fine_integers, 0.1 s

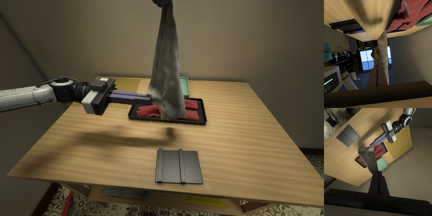R 447 40 436, 52 2 -85, 60 71 38, 2. L 447 85 194, 2 -100 -7, 100 2 0, 2. Base. Head 6 43. Camera 152 8 439, 73 7 -68, 10 -100 0
44733,3986,43628,10004,24270,3052,178,44723,8532,19353,12482,12692,-11580,187,0,0,0,992,7507

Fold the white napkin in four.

44718,3971,43627,9986,24287,3031,0,44721,8540,19362,12485,12697,-11584,0,-4,0,1,987,7507
